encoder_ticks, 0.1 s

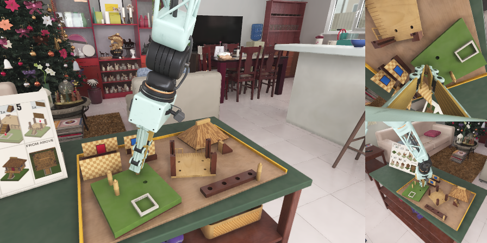R joints 66 41 108 40 24 -87, 445 -701 67, 32 -8 -94, 24 97 0, 11. Torso joints 13. Base. Camera 302 -157 435, 0 -92 -39, -100 0 -1
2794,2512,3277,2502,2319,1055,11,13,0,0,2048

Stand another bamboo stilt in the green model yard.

2791,2522,3275,2491,2313,1066,0,12,0,0,2048
